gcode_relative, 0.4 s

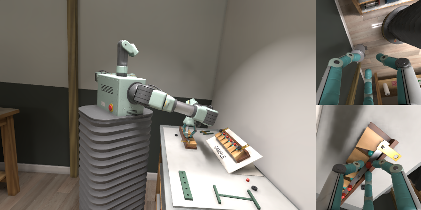R 491 -193 75, 2 1 -100, -80 60 -1, 25, tips 0 -20 147, 17 10 146, -18 10 147. L 356 383 197, 0 0 -100, -39 -92 0, 44, tips 0 30 147, 26 -15 147, -26 -15 147. Base. Camera -508 -913 547, 66 72 -21, 74 -66 9

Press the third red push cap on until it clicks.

T1 G91 G1 X0.1 Y-0.3 Z4.7 A0.0 B0.4 C0.0 S25.1
T2 G91 G1 X0.0 Y0.0 Z0.0 A0.0 B0.0 C0.0 S43.9
